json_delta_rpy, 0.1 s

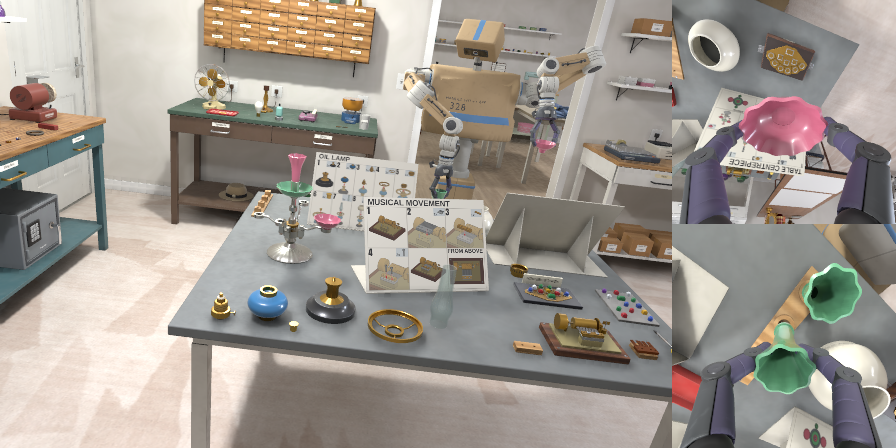R 425 -103 120, 0 0 -100, -64 77 0, 23, tips 0 -20 145, 0 20 146. L 360 284 393, 23 11 -97, -41 91 0, 78, tips 0 48 146, 0 -46 147. Base. Camera 2574 -330 766, -93 -9 -36, -13 99 10

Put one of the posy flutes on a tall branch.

{"right": {"position": {"x": -1.2, "y": -8.0, "z": 16.9}, "grip": 0.07}, "left": {"grip": 0.50}}
